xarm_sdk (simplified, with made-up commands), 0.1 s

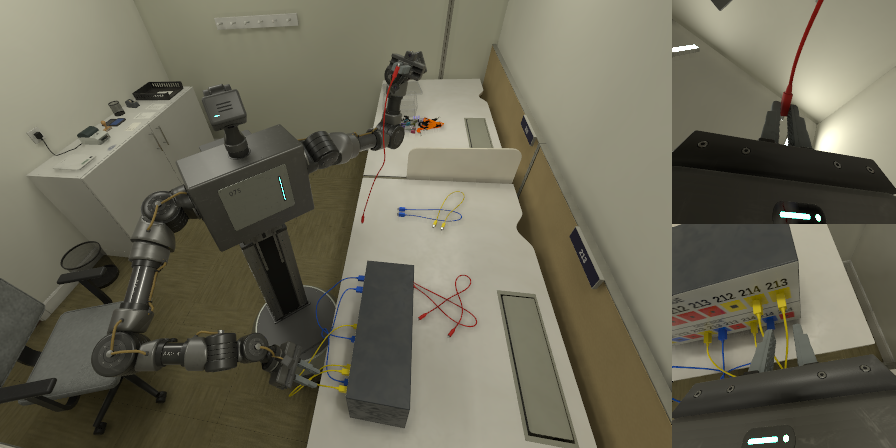R 574 -97 187, 49 53 -69, 74 -68 0, 26. L 148 519 766, 52 -80 29, 85 46 -26, 12. Base. Camera 925 -137 1127, -63 31 -71, 52 85 -9
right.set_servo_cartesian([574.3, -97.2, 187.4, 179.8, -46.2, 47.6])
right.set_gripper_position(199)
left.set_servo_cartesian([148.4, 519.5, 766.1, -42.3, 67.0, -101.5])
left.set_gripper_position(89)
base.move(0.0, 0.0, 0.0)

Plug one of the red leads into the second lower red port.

right.set_servo_cartesian([574.1, -97.7, 187.1, 179.9, -46.2, 47.5])
left.set_servo_cartesian([201.5, 449.7, 778.7, -25.2, 80.8, -79.4])
left.set_gripper_position(0)
base.move(0.1, 0.0, 0.0)
